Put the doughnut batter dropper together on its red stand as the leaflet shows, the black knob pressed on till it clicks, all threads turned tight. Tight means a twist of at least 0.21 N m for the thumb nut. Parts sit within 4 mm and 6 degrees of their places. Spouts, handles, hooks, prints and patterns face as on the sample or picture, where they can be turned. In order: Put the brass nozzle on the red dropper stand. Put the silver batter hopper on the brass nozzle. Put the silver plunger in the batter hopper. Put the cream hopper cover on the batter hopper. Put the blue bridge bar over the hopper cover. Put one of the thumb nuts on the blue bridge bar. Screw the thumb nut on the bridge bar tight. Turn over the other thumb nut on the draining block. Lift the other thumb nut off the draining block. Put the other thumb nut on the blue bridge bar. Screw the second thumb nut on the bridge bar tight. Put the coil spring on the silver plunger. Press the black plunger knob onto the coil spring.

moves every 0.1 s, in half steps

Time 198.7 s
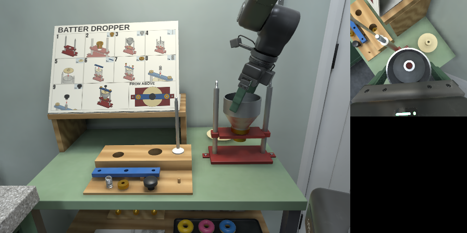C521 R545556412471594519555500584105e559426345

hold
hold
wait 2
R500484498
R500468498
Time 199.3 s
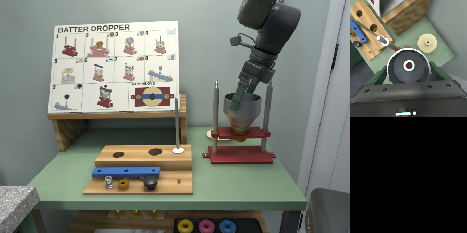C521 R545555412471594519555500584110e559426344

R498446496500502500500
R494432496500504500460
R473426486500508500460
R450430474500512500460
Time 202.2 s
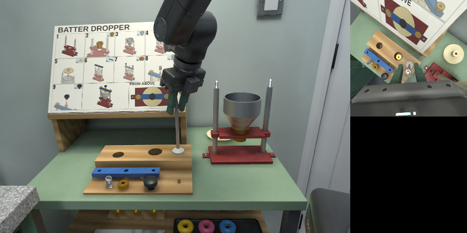C521 R498557404477593528577500564030e533428336

R500500498
hold
R500498498
hold
hold
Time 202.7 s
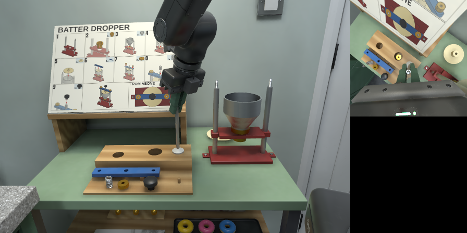C521 R498557404477593528577500564009e533428336

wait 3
R502484498
R502466498
R502448496500502500500
R502434496500504500500
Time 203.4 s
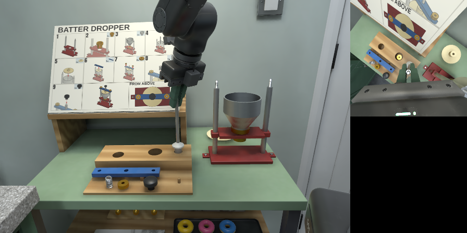C521 R498552404477593528577500564009e536425333

R511420493500506500500
R521410489500510500500
R535410482500512500500
R548414477500512500500
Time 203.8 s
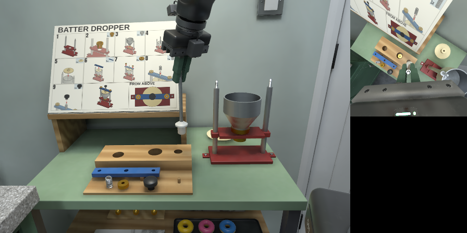C521 R502532402479593529581500559009e546418321

R562422478500512500500
R569428485500514500500
R574434499500514500500
R579442513500512500500
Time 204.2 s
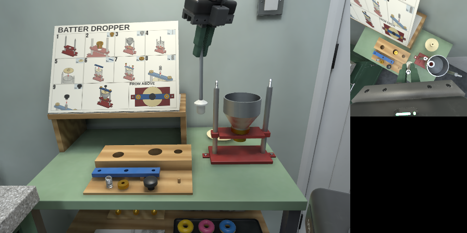C521 R514518399481593531586501551009e559414308

R582450528500510500500
R582456538502512498500
R583468544500514498500
R581484546500514500500
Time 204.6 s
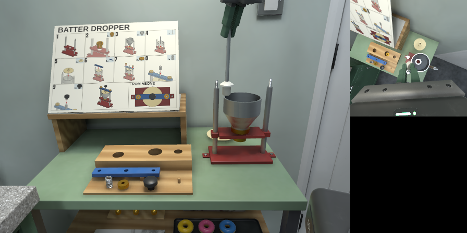C521 R535507406485593532591500542009e564413306

R568518539500514500500
R548548525500514498500
R523550512500510498500
R508534503502506500500
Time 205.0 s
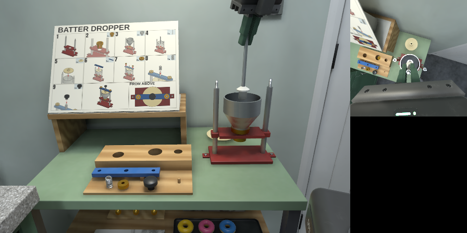C521 R546513413488594533594500534009e563414313

R500516498
hold
hold
hold
hold
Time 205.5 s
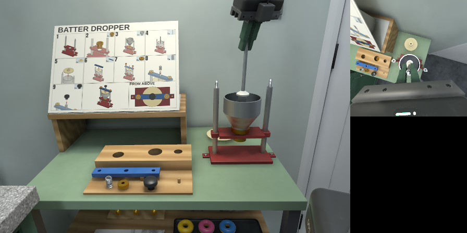C521 R546516413488593534595500532009e563414314

R500514498
R500530498
R498548496
R498560496500500498500
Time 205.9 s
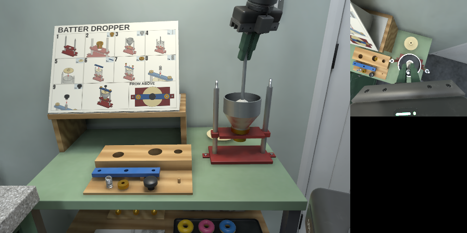C521 R546525413488593534595500532009e561415317

R498556498
R500546498
R500532496
R500522496
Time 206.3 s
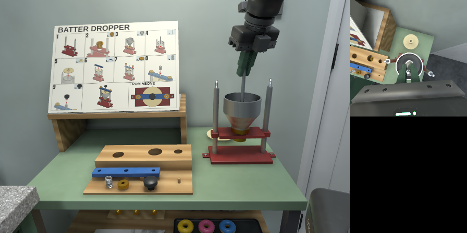C521 R546534413489593534595500532009e559417324

R500522498
R500528498
R500524496
R500516496
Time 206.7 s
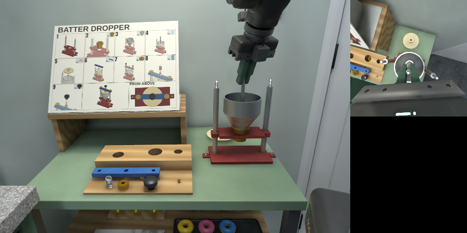C521 R546539413489593534595500532009e558419328

R500508496
hold
R500498498
hold
R500498498500500500515
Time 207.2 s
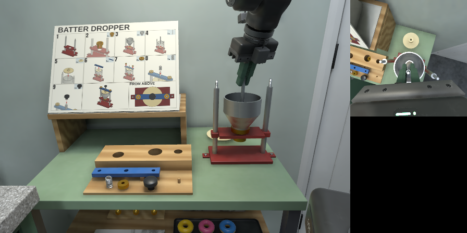C521 R546541413489593534595500532009e557419329

hold
hold
hold
hold
hold
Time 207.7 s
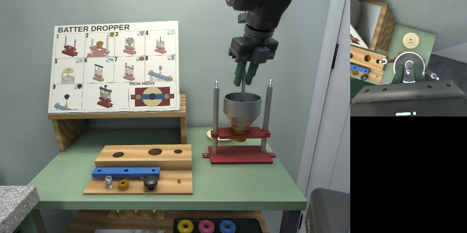C521 R546541413489593534595500532024e557419329

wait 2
R501484492
R503466486
R509442485500490500500
R513428493500480500528
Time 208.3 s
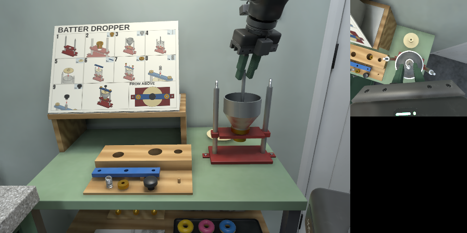C521 R547534411488593534594500535024e560417322

R518440527500474500500
R520466565500470500500
R518498589498468500500
R516526593498470500500
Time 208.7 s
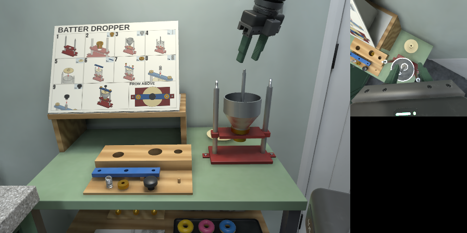C521 R551526423480593530584500555052e562418328

R510552581500470500500
R504572564502472500500
R499588548502472500500
R494596536502472500500
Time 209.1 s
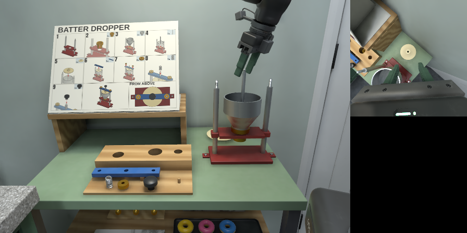C521 R553541438474593525569500572052e562429350

R488598527502472500500
R483598521500472500500
R477600516500474500500
R473598516502476500500
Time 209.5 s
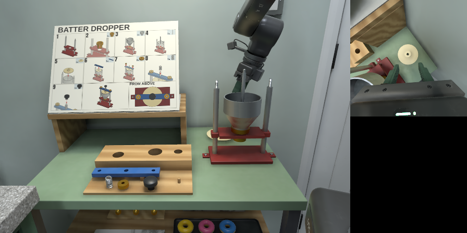C521 R550560443470593519555501584052e560442367

R473592514502478500500
R473582510500482500500
R478562506500488500500
R486538503500492500500
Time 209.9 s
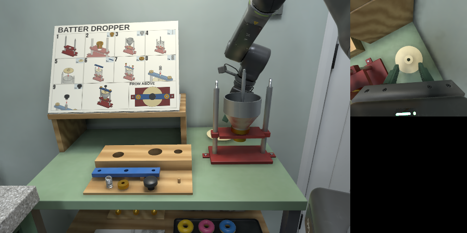C521 R543582447467593514540500591052e557455378

R496516500
hold
R500498498502500500500
hold
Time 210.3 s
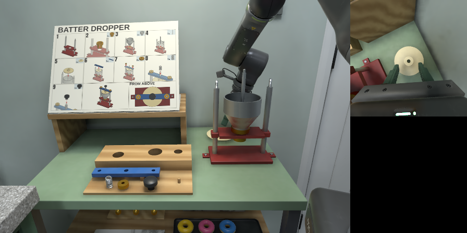C521 R542584447467593514539500592052e556457379

hold
R498508500
R494522502
R488536503
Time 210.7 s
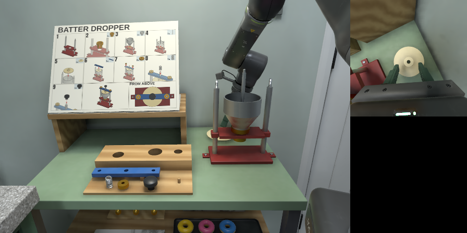C521 R542586448467593514539500592052e556459380

R484544505
R486538503
R490524501
R496510500
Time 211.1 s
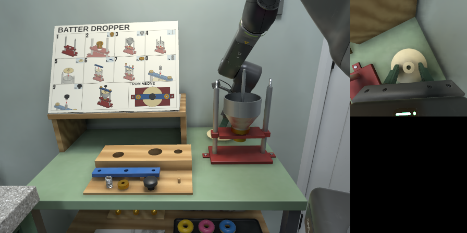C521 R539595449467593514539500592052e554465384

hold
hold
R502498498500500500460
R502498498500500500460
R500498498500500500460
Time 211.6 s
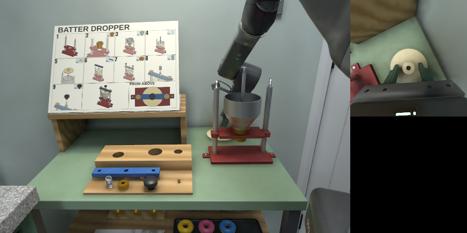C521 R539595449467593514539500592052e554465384

hold
R500498498500500500460
R500498498500500500490
R500498498500500500490
R500498498500500500490
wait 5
R502482498
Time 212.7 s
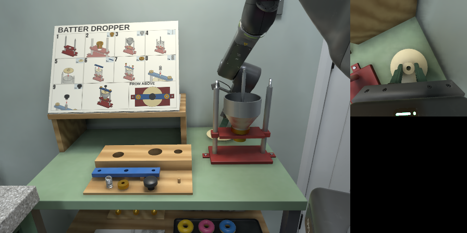C521 R539595449467593514539500592030e553465384

R502462498500502500500
R500436498500506500500
R500416498500512500500
R502400498500516500500
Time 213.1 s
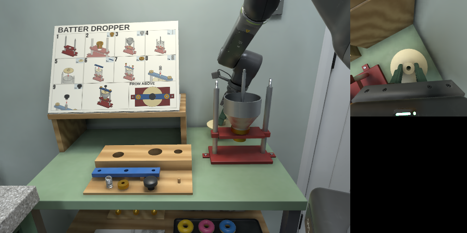C521 R539583449468593515543500590030e554457379

R502396496500516500500
R500394496500516500500
R500394494500520500500
R501394490500522500500
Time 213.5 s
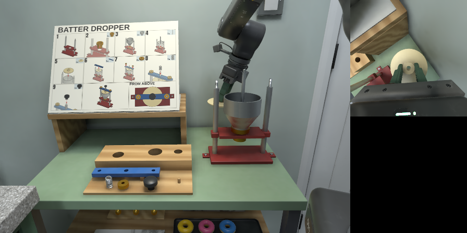C521 R539563449470593519553500585030e555443367

R501394488500524500500
R501398484500528500500
R504406478500532500500
R504416468500530500500
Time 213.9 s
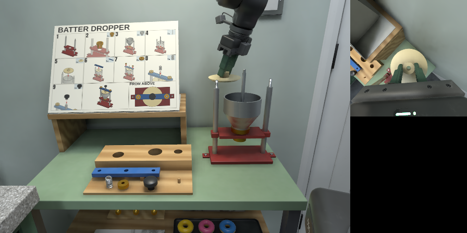C521 R539540446474593525569500572030e556431352

R505426454500526500500
R508432438500524500500
R515436423500524500500
R520444411500522500500
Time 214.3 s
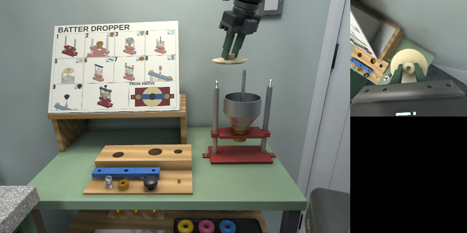C521 R541524435480593529583500556030e558421334

R522458407500522500500
R524488413500524500500
R521514427500526500500
R513528455498522500500
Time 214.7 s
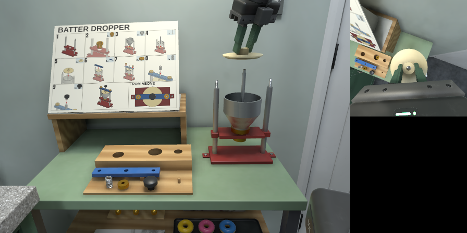C521 R546519414486593534593500538030e562415316

R505528480498514500500
R500518496
hold
hold
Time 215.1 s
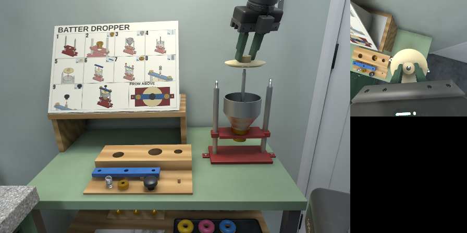C521 R546523412488593534595500532030e562415317

hold
R500508496
R500516494
R500520496502500500500
R498518498
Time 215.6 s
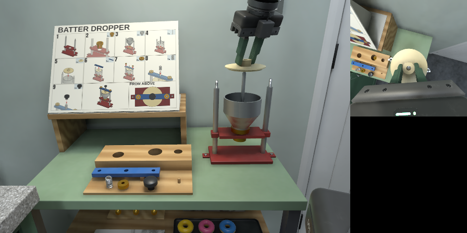C521 R547526412488593534595500532030e561415318

R498516498
R500512498
hold
hold
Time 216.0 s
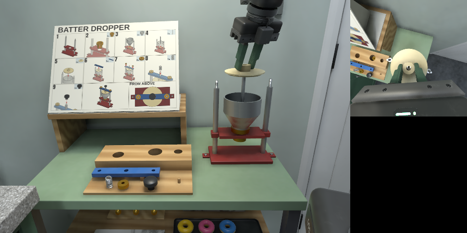C521 R547529412488593534595500532030e560416320

hold
R498516498
R498532498
R500546498
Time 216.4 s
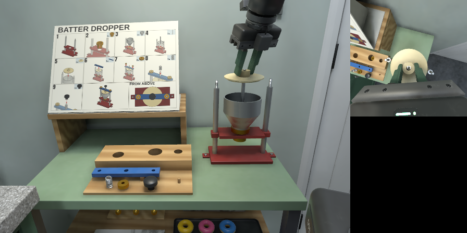C521 R546534412488593534595500532030e560417322

R500554498
R500554498
R500546498
R500534496
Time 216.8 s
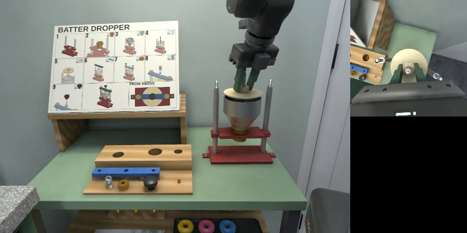C521 R546544412488593534595500532030e557420331

R500520496
R500508498
hold
hold
R500498498
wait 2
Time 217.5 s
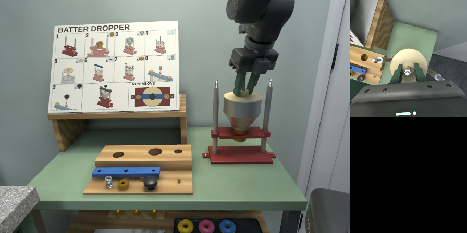C521 R547547412488593534595500532030e556421333

hold
R500498498500500500515
hold
hold
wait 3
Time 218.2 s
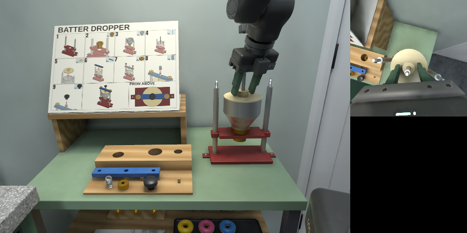C521 R547547412488593534595500532045e556421333

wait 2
R501486492
R501470484500496500491
R498458466500486500500
R491454449500474500500
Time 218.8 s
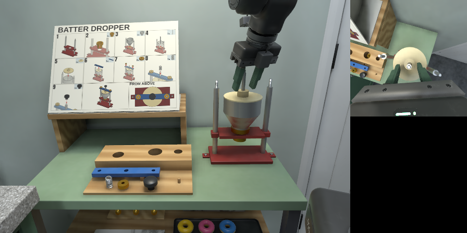C521 R546542408487593534593500537045e558418326

R480472437500470500500
R470496434500470500500
R462512441500468500500
R451520453500466500500
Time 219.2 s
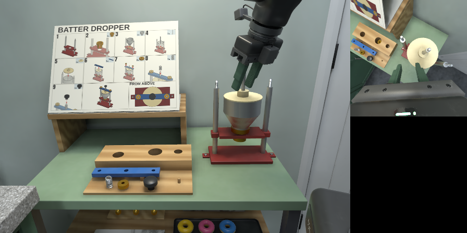C521 R540539395479593530582500557036e560415316

R436530462498466500500
R422538465498466500500
R412540472500468500500
R407540478500470500500
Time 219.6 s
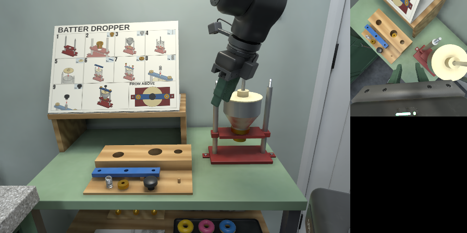C521 R524547388473593523565499576036e553417321

R405542483500474502500
R405542487500476502500
R404542489500476500500
R406542490500478500500
